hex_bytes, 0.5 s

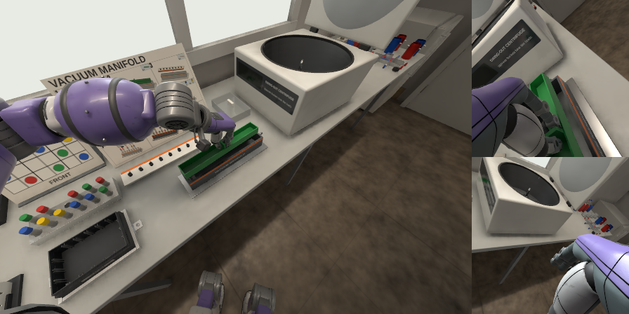R 397 134 105, 0 100 0, 21 0 98, 96, tips 15 -12 123, 21 106 124, 4 106 125, -13 107 122. L -43 383 325, -8 99 9, -74 0 -67, 2, tips 16 -37 124, 25 -53 126, 7 -54 125, -10 -43 56. Base. Head 12 54. Camera 1248, 0 81 58, 100 0 0

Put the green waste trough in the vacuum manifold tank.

80080080080080080000080080080080080080080080080080080080081F7D183C8007EC80FFFF800800800800800800800800800800800800800800800800800
